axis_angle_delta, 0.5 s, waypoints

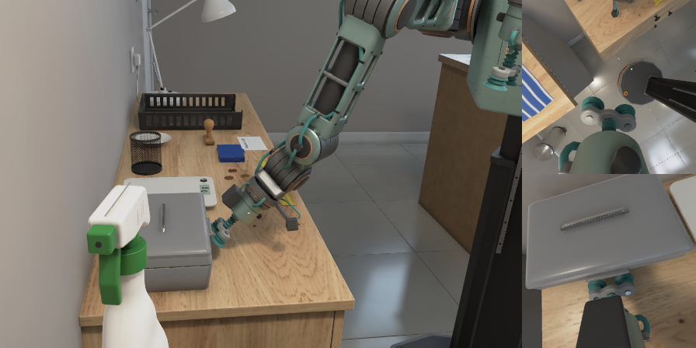R 563 -451 42, 49 -50 -71, -70 -71 2, 40. L 458 -26 389, -1 -16 -99, -100 7 0, 40. Camera 1238 124 535, -76 -53 -38, -59 81 4

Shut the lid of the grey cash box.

right position: -1.9 1.8 1.8; rotation: -0.97 -0.19 -0.14 0.3
left position: 0.0 0.0 0.0
